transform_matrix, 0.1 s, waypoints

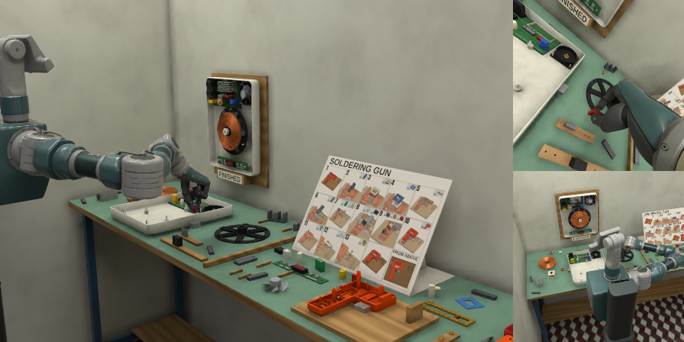R 498 -216 105, 1 0 -100, 100 1 1, 0, tips 15 37 124, 16 54 126, 7 45 63, -10 42 56, -22 42 51. Base. Camera -414 -1692 605, 60 77 -22, 79 -62 -1
matrix: -0.006 1.000 0.010 0.498 1.000 0.006 0.004 -0.216 0.004 0.010 -1.000 0.105; gripper: 0.000; thumb: 0.015 0.037 0.124; index: 0.016 0.054 0.126; middle: 0.007 0.045 0.063; ring: -0.010 0.042 0.056; little: -0.022 0.042 0.051
base: 0.000 0.000 0.000

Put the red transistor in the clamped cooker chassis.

matrix: -0.015 1.000 0.013 0.542 1.000 0.015 0.003 -0.150 0.003 0.013 -1.000 0.107; gripper: 0.001; thumb: 0.017 0.050 0.119; index: 0.019 0.040 0.121; ring: -0.010 0.041 0.057
base: 0.001 0.000 0.000
